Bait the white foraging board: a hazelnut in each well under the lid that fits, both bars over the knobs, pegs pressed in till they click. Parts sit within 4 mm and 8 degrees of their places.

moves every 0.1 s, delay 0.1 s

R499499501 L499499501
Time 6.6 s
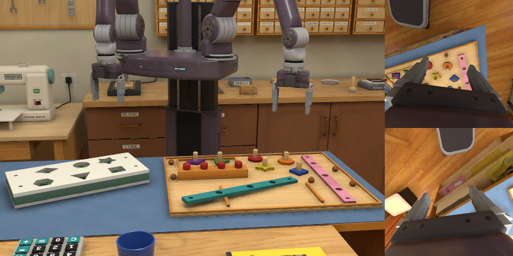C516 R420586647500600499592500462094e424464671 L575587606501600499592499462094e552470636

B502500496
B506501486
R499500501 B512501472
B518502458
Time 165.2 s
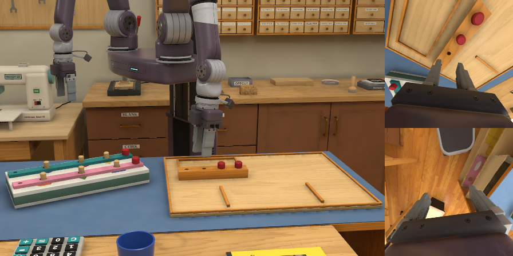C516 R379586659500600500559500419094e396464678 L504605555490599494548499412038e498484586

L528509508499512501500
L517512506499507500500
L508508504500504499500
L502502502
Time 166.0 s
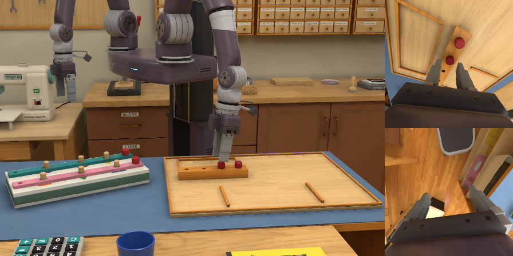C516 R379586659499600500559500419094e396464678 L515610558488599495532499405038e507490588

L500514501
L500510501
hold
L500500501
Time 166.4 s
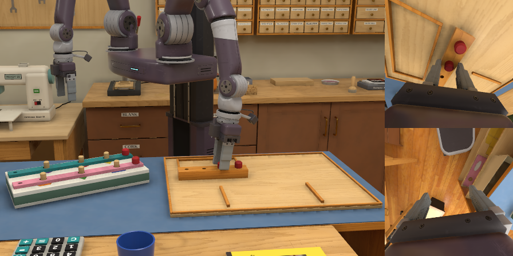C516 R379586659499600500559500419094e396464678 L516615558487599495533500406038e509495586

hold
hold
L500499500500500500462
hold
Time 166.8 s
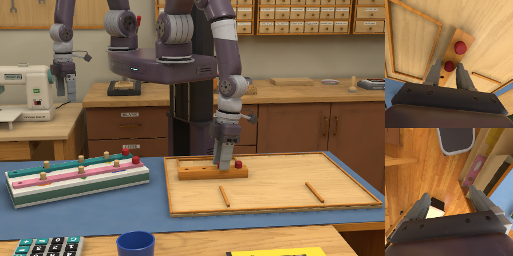C516 R379586659499600500559500419094e396464678 L516615558488599495533499406038e509495586

L499499501
L499499502
L500497502
L500489501
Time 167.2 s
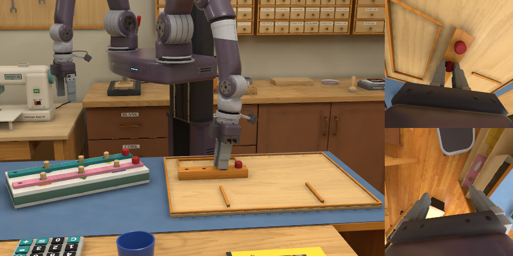C516 R379586659499600500559500419094e396464678 L515615558488599495533499406021e509495586

L499480500
L496470498
L491464494
L478469484500499501500
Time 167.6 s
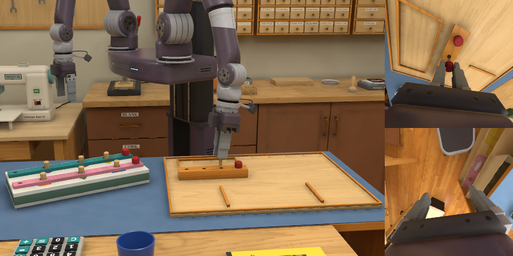C516 R379586659499600500559500419094e396464678 L514605557488599494533499406021e507489588

L465479475500498501500
L458489471500498500500
L455495471500498501500
L454497473500498501500
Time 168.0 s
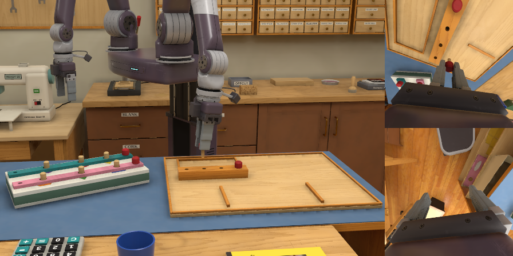C516 R379586659499600500559500419094e397464678 L499598546489599494536499407021e497482586

L454498475500498501500
L452499478499497501500
L451499479499497501500
L450499481
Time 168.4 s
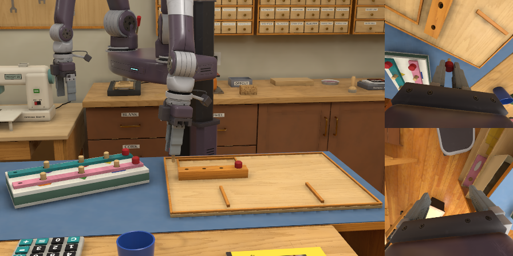C516 R379586659499600500559500419094e397464678 L479597535488599494539499408021e485483579

L449499483500498501500
L448499486
L448499489499498501500
L447499492499497501500
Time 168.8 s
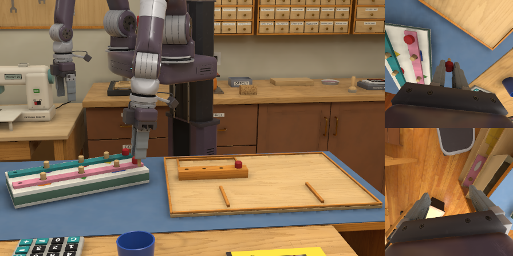C516 R379586659499600500559500419094e397464678 L457597528489599494542500409021e473486575

L447499494
L447499497499498501500
L447499500500497501500
L446499502
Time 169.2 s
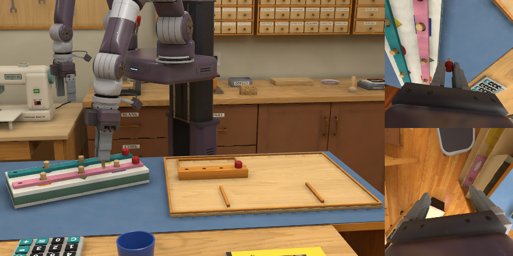C516 R379586659499600500559500419094e397464678 L434597525489599493545499411021e460490574

L446500504500498501500
L447500507499498501500
L448499510499498501500
L448499512500498501500
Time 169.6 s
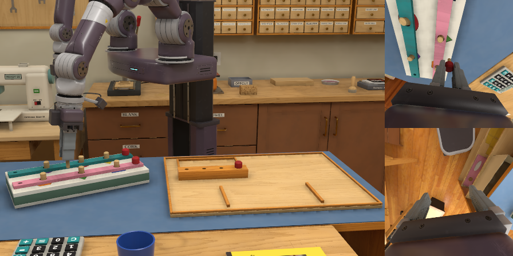C516 R379586659499600500559500419094e397464678 L411597527489599493548499412021e447494575

L448500514500498501500
L448501516500498501500
L450502518500498501500
L455505517499498501500
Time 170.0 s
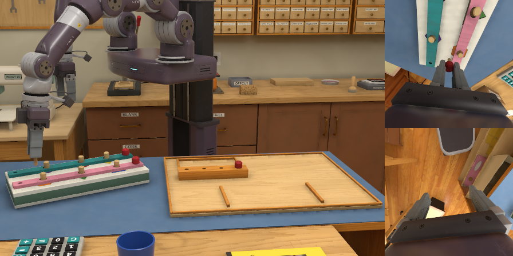C516 R379586659499600500559500419094e397464678 L388598533488599493551500414021e434500579

L462508516499498501500
L476512511
L489514506
L497510503
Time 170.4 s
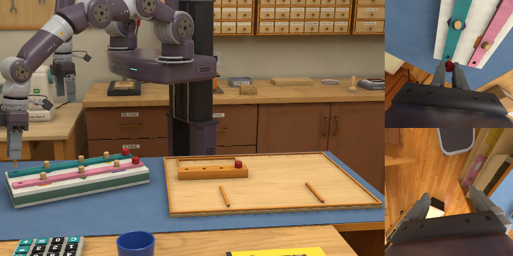C516 R379586659499600500559500419094e397464678 L374602538489599492553499415021e426508583

L500503501500500501500
L501499501
hold
hold
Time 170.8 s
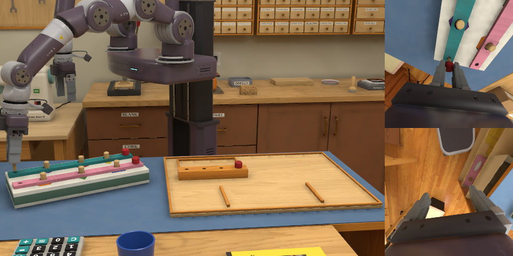C516 R379586659499600500559500419094e397464678 L374604538487599492553500415021e425511583

hold
L500500501
L500501502
L501503502
L501505502
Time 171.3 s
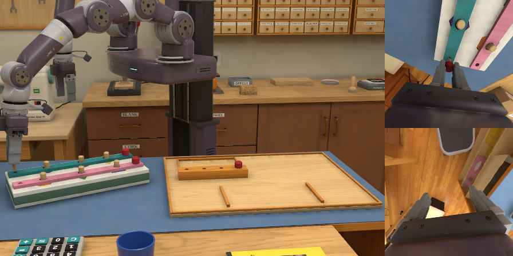C516 R379586659499600500559500419094e397464678 L374604538488599492553500415021e425511583

L501505501
L501505501
L501506501
L501506501
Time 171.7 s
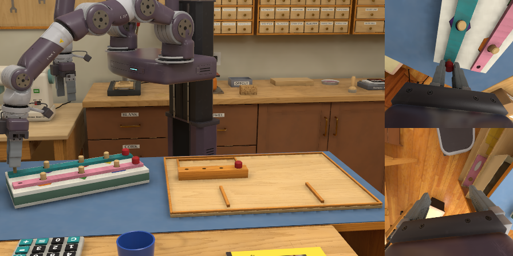C516 R379586659499600500559500419094e397464678 L374607539488599492553500415021e425513583

L501505501
hold
hold
hold
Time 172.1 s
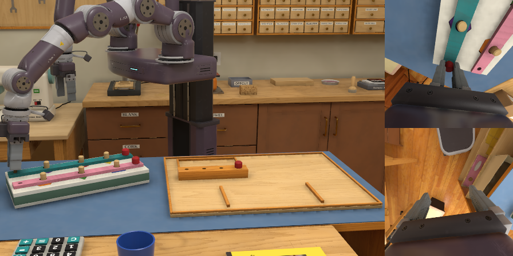C516 R379586659500600500559500419094e397464678 L374609539488599492553500415021e425514582

L500504501
L500509501
L500513501
L500516501
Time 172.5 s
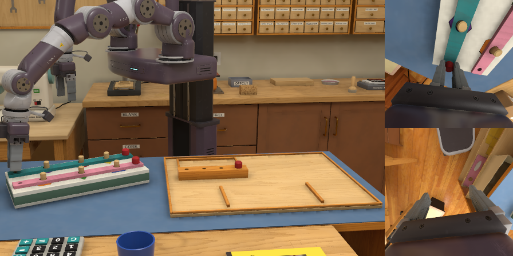C516 R379586659499600500559500419094e397464678 L374609539488599492553500415021e424516582

hold
hold
L501505501
L501501501
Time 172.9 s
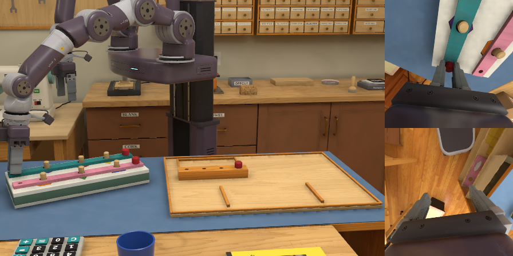C516 R379586659499600500559500419094e396464678 L374611538487599492553500415021e424518582

L501500501
hold
hold
hold
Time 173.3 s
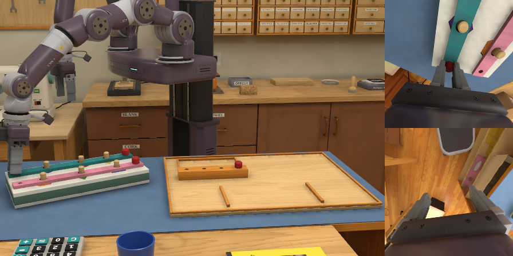C516 R379586659499600500559500419094e397464678 L374611538488599492553500415021e424517582

L500498501
L500497501
hold
hold
L500497501500500500517
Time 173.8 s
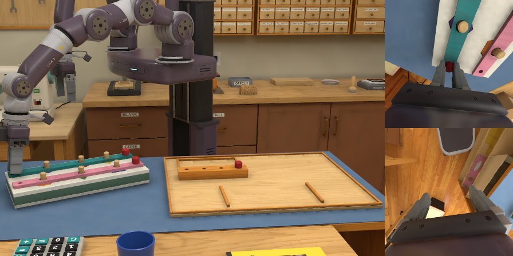C516 R379586659499600500559500419094e397464678 L374611538488599492553500415021e424516582

hold
hold
hold
L502498501
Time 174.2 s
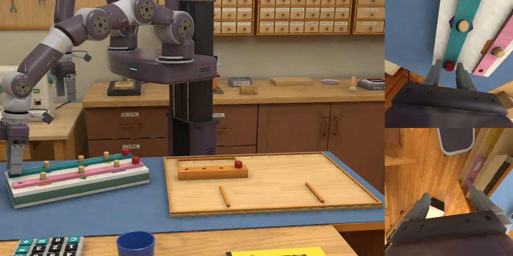C516 R379586659499600500559500419094e397464678 L374611538488599492553500415038e424516582

L504490499
L509483496
L523484490500499500500
L538490484
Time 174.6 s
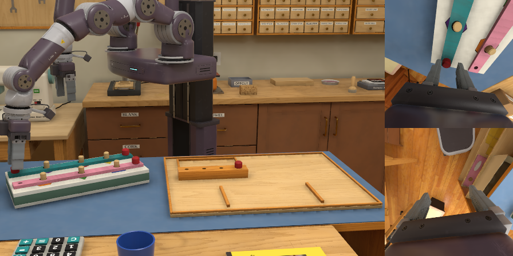C516 R379586659500600500559500419094e397464678 L377606537488599492553500415038e426513582

L546494481500499500500
L550497480
L551498481500499500500
L552499484499499500500
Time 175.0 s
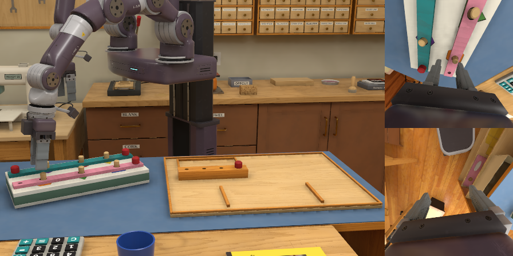C516 R379586659500600500559500419094e397464678 L397604528487599492554500416038e436505577

L553499487
L553499489500499500500
L553499491
L554499493499499500500
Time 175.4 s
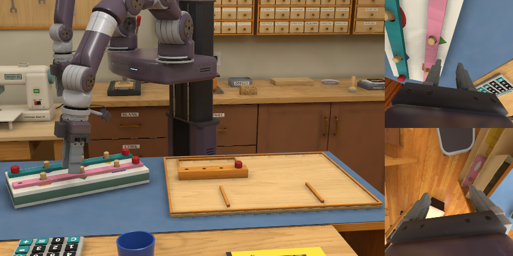C516 R379586659500600500559500419094e397464678 L420604522486599491556500417038e448499572

L555499496
L554499498
L554499502500499500500
L554499505
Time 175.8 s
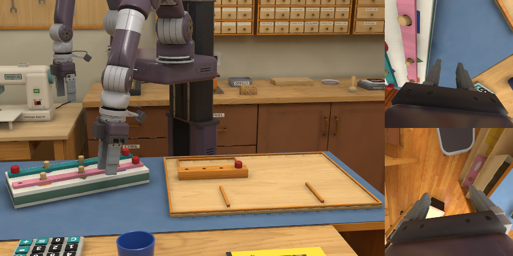C516 R379586659500600500559500419094e397464678 L443604520486598490556500417038e462496570

Re500500499 L554499508e532496505
L554499510500499500500
L553498513499499500500
L552499517
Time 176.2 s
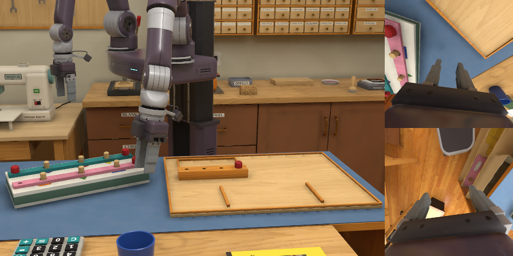C516 R379586659500600500559500419094e396464678 L467604523485598489557500418038e476493572

L551499520500499500500
L550499521
L549499524500499500500
L548499526
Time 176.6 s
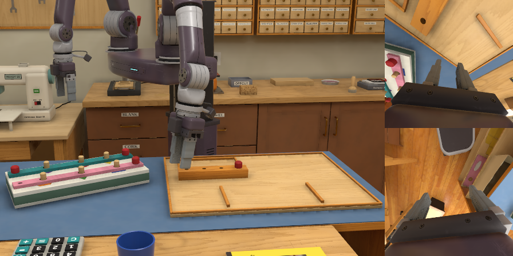C516 R379586659500600500559500419094e396464678 L489604531484598488558500419038e490491576

L546499529
L545500531500499500500
L544501532
L543501533500499499500
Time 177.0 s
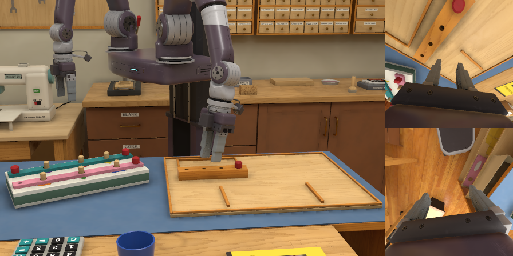C516 R379586659499600500559500419094e396464678 L510604543483598487559500420038e502489584

L539503532500499499500
L533506530
L523509522500500500500
L513511513
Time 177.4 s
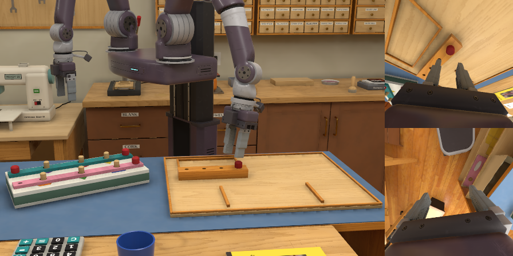C516 R379586659499600500559500419094e396464678 L525606556484598487560499420038e512490592

L506507506
hold
hold
hold
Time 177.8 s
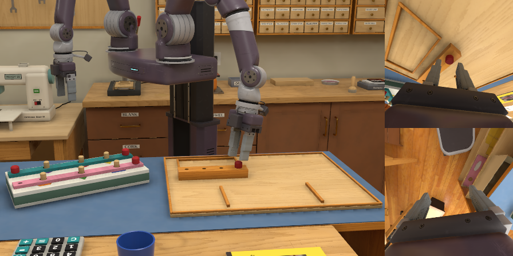C516 R379586659499600500559500419094e396464678 L528609558483598487560499420038e515493593

hold
hold
L500507500
L500514500500499499500
L500514501
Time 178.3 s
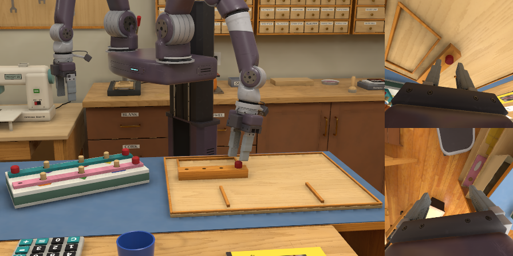C516 R379586659499600500559500419094e396464678 L528610558484598487560499420038e516494592

L500510501
L500504501
hold
hold
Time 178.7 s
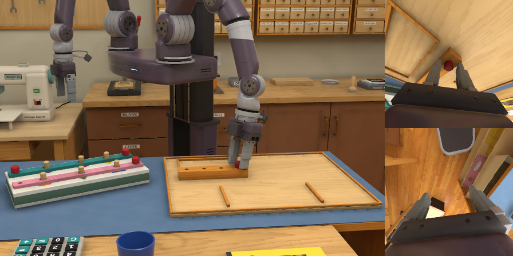C516 R379586659499600500559500419094e396464678 L528615558484598487561499420038e516498591

hold
L500500501500500500463
hold
hold
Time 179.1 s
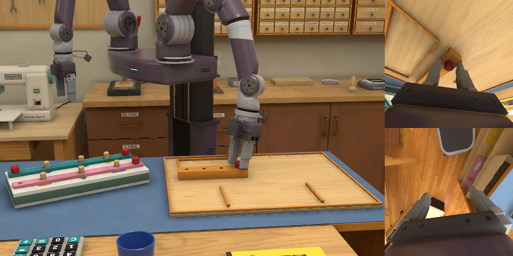C516 R379586659499600500559500419094e396464678 L528615558485598487561499421038e516498591

hold
L499497501
L499488501
L499479500
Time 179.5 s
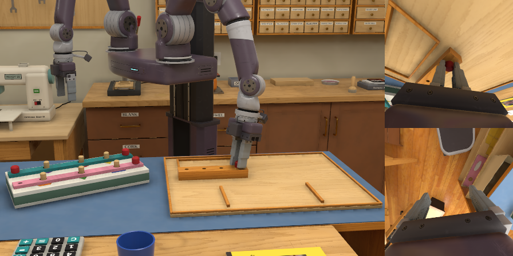C516 R379586659499600500559500419094e396464678 L528615558485598487561499421021e516497591

L496468496
L489463491
L477470481501499501500
L466481470501498501500
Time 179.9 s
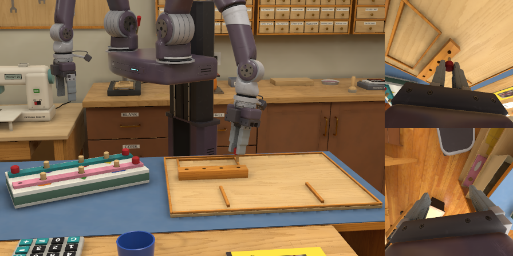C516 R379586659499600500559500419094e396464678 L526603556485598486561498421021e512487593

L461489465500498501500
L458495465499498501500
L456498467499498501500
L454498469499498501500
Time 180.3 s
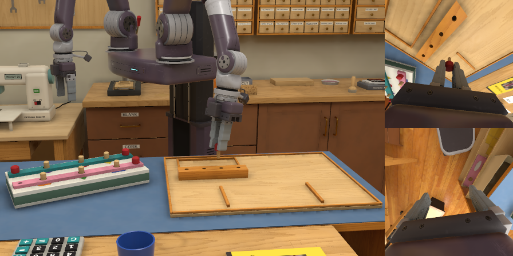C516 R379586659499600500559500419094e396464678 L512597544485598487563499422021e502484586

L453498472499498501500
L452499473500498501500
L451499475500497501500
L450499477
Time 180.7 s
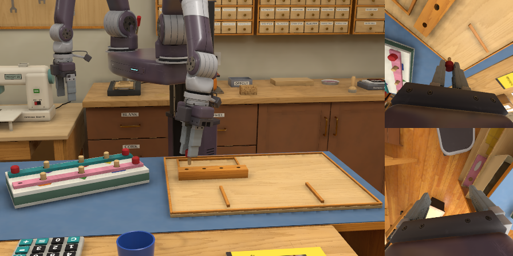C516 R379586659499600500559500419094e396464678 L490597529485598487566500425021e491486579

L449499479499498500500
L449499482499498501500
L448499485499498501500
L447499487499498501500
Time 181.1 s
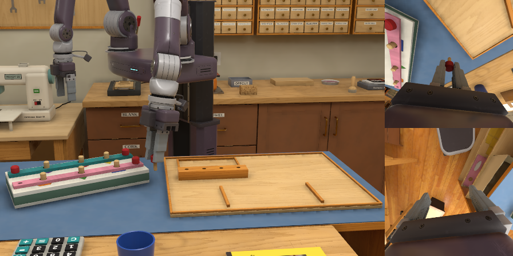C516 R379586659499600500559500419094e396464678 L468597519486598486568499427021e478488573

L445499489499497501500
L445499491
L445499494500498501500
L445499497500498501500
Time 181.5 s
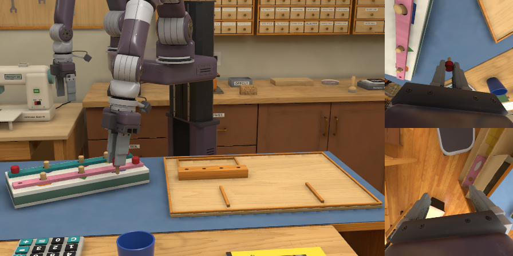C516 R379586659499600500559500419094e396464678 L444597514486598485571499429021e465492571

L445499500499498501500
L445499502499498501500
L445499504500498501500
L445500506500498501500
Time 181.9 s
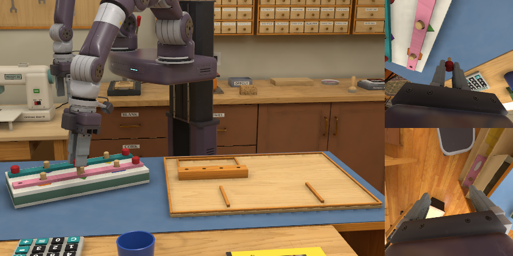C516 R379586659499600500559500419094e397464678 L420597513486598485573500432021e452497571

L445501509499497501500
L446502511
L451504511500498501500
L458508510500498501500
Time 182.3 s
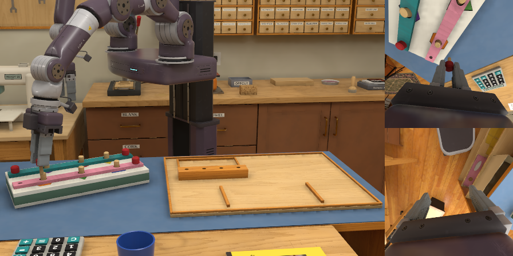C516 R379586659499600500559500419094e397464678 L397598516487598484576500434021e439504574

L473512508
L487514505
L497509503
L500503501
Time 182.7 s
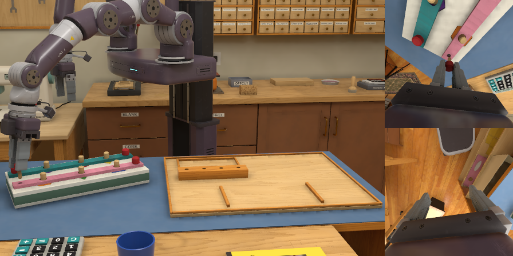C516 R379586659499600500559500419094e397464678 L384603519486598484577500436021e432513575

hold
hold
L500500502
L501501502499499500500
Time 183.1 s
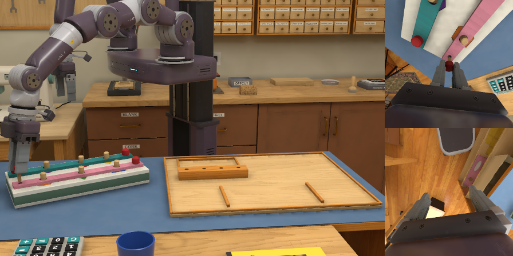C516 R379586659499600500559500419094e397464678 L384604519486598484577500436021e431514575

L501503501
L500504501
L500505501
L501505501
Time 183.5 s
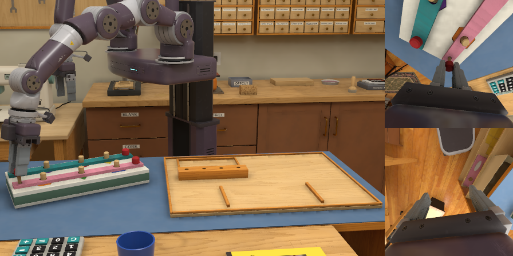C516 R379586659499600500559500419094e397464678 L384605519486598483577500436021e431515575

L501508501
L501511501
L501512501
hold
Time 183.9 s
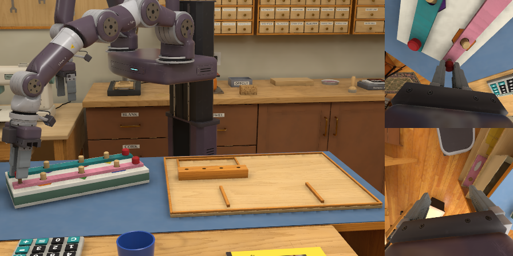C516 R379586659499600500559500419094e396464678 L384608520486598483577500436021e431517575

hold
hold
L500503501
L500508500
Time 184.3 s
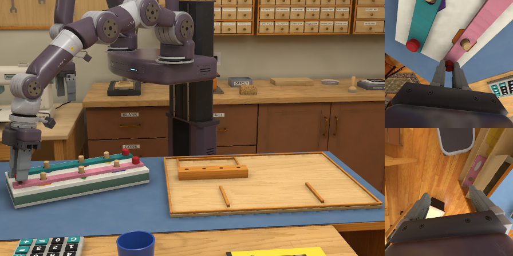C516 R379586659499600500559500419094e397464678 L384609520486598483577500436021e431518575

L500512500
L501515501
L501513501
L501508501
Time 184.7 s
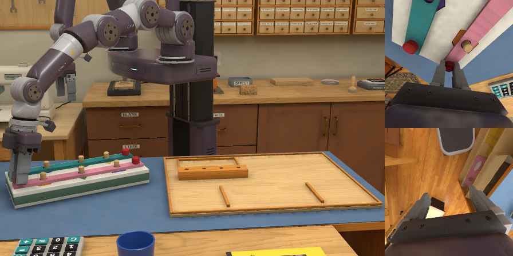C516 R379586659499600500559500419094e396464678 L384611519486597482577500436021e431521575

L501504501
L501501501
L501500501
hold
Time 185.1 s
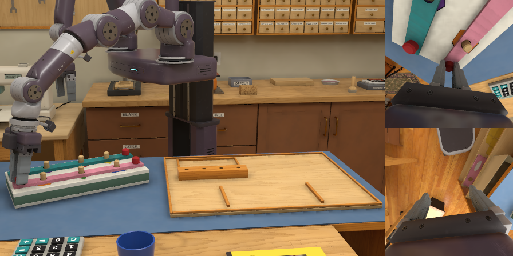C516 R379586659500600500559500419094e396464678 L384611519486598483577500436021e431520575

hold
L500498501
L500497501
L500496501
hold
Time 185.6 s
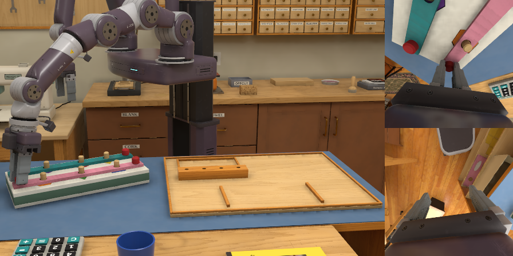C516 R379586659499600500559500419094e397464678 L384611519486598483577500436021e431520575

hold
L500500501
L500504501
L500508501
L500512501
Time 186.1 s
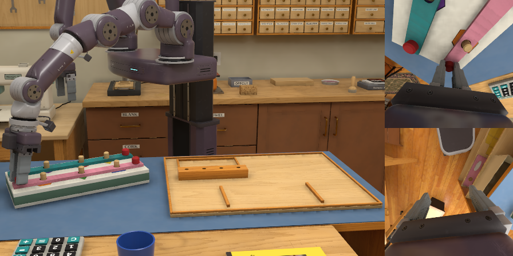C516 R379586659499600500559500419094e397464678 L384611519486598483577500436021e431521575

L500513501
hold
L501508501
L501503501
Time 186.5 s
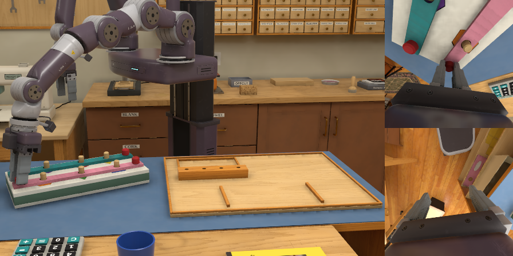C516 R379586660499600499559500419094e396464678 L384611519486597482577500436021e431522575

L501502501
hold
hold
L500500501500500500510
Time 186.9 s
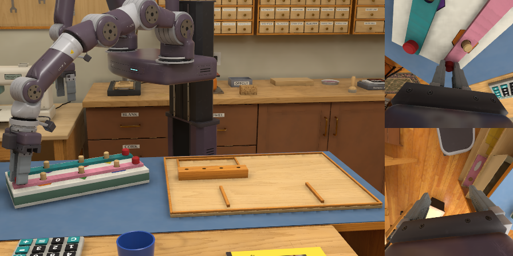C516 R379586659499600500559500419094e396464678 L384611519486598483577500436021e431520575

L500499501
L501496501
L501494501
hold
